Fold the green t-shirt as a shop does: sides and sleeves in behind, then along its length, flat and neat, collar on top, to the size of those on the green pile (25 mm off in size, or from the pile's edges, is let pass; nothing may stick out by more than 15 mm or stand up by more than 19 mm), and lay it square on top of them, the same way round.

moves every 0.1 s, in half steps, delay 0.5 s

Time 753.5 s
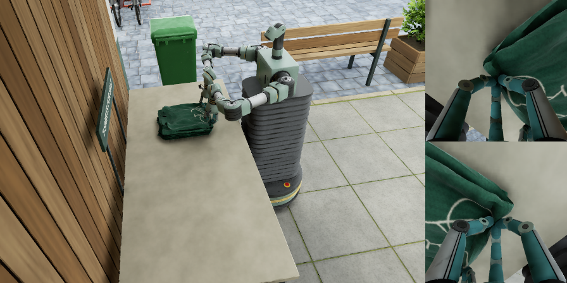C541 R479815705490599498598511517001t500487645i505503642m495503642e486744775 L487815660489599498402489483006t500513646i508495645m491495644e519748597

R510496503t500497500m497502500 L510498503i503498500
R510496503t500495500i504502500m496503500 L510496503t500505500i505497500m495497500
R510494503i504502500m496502500 L510494501t500503500
R510486501t500496500i504502500m496502500 L512484501t500505500i505497500m495497500
R510474501500500502500t500497500i504502500m497502500 L510474501500500502500
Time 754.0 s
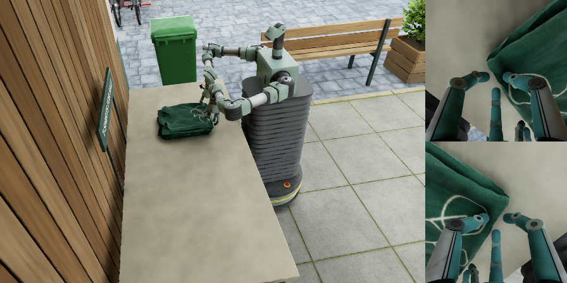C541 R480815705490599498598511517031t500476647i520512647m480512647e486743775 L489815660489599498402489483029t500523646i519489647m481489647e519748596

R510462501500500504500t500495500i504503500m496502500 L510462501t500505500i504497500m495497500
R510454501 L508454501500500504500i503498500m497498500
R508448501500500504500t500494500i505503500m495503500e502476502 L508448501500500504500t500506500i505497500m495497500e502470498
R506446501500500504500t500497500e504464504 L506446501500500504500t500503500i503498500m497498500
R504446500499500506500t500494500i505503500m494503500e504462502 L504444500499500506500t500506500i506497500m495497500
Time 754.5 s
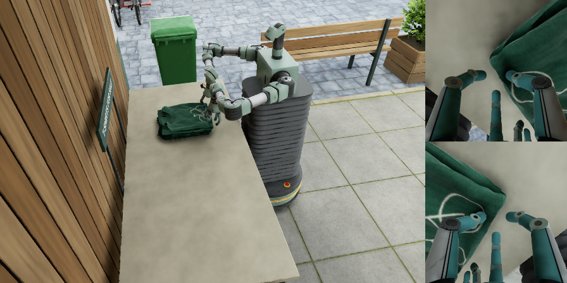C541 R482814705489599498598511517043t500470647i525515647m475515647e486743775 L491814661489599498402489483043t500530647i526485647m475485647e519747596

R502444500499500508500t500497500m497502500 L502444500499500508500t500503500i503498500
R498442502499500508500t500494500i505503500m495503500 L498442498497500508500t500506500i506497500m495497500
R492442501499500510500t500497500 L494442495497500510500t500503500i503498500
R486440502499500510500t500494500i506503500m494503500 L487440492497500510500t500506500i506497500m494497500
R479440504499500510500t500497500i503502500m497502500 L481438490499500510500t500503500i503498500m497498500
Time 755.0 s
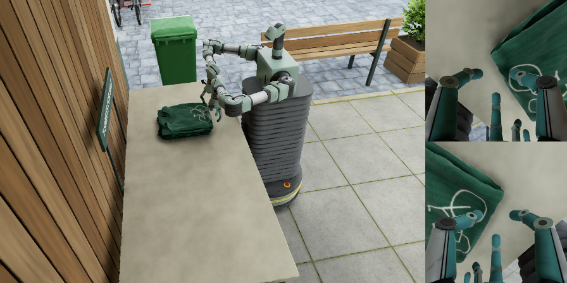C541 R483805705487599498598513517056t500464647i531518647m469518647e487737776 L492805661487599498402487483056t500536647i531482647m469482647e520741596

R473438503499500510500t500493500i506503500m494503500 L475438487499500510500t500507500i506497500m494497500
R467440504497500512500t500496500i503502500m497502500 L470438484499500512500t500503500i503498500m497498500
R459440503497500512500t500493500i506504500m493504500 L464440482499500512500t500507500i507496500m493496500
R453442507497500512500t500497500i503502500m497502500 L456442479497500512500t500503500i503498500m497498500
R447442506499500512500t500493500i507503500m494504500 L450444476497500512500t500508500i507496500m494496500
